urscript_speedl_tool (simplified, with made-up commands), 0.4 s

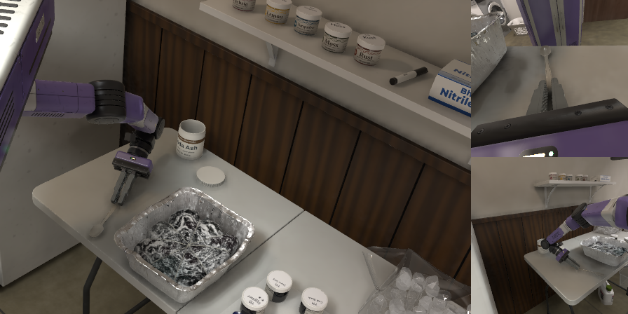R -173 1131 1319, -23 50 -84, -96 0 26, 11. Camera 1148, 9 57 82, 99 -15 0

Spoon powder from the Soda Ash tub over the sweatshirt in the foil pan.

speedl(in_tool([0.078, 0.009, -0.063, 0.09, -0.05, -0.05]), a=5)
rq_move(255)
